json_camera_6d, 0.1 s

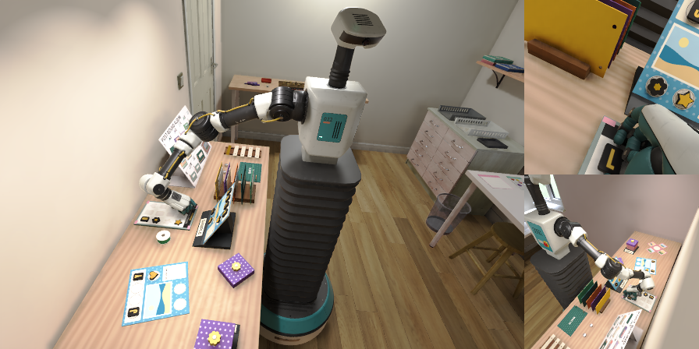R -357 161 1237, -7 63 78, 99 11 0, 22, tips 16 20 107, 17 72 108, 6 43 74, -10 40 66, -21 39 60. Base. Camera 888, 9 -81 -59
{"arm": {"position": [-0.357, 0.161, 1.237], "rotation": [0.086, -0.771, 0.630, 0.994, 0.110, -0.001], "gripper": 0.022, "thumb": [0.016, 0.020, 0.107], "index": [0.017, 0.072, 0.108], "middle": [0.006, 0.043, 0.074], "ring": [-0.010, 0.040, 0.066], "little": [-0.021, 0.039, 0.060]}, "base": [0.000, 0.000, 0.000]}

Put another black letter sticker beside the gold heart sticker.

{"arm": {"position": [-0.357, 0.161, 1.237], "rotation": [0.087, -0.771, 0.631, 0.994, 0.111, -0.001], "gripper": 0.018, "thumb": [0.017, 0.026, 0.107], "index": [0.017, 0.067, 0.108], "middle": [0.006, 0.043, 0.074], "ring": [-0.010, 0.040, 0.065], "little": [-0.021, 0.039, 0.060]}, "base": [0.000, 0.000, 0.000]}
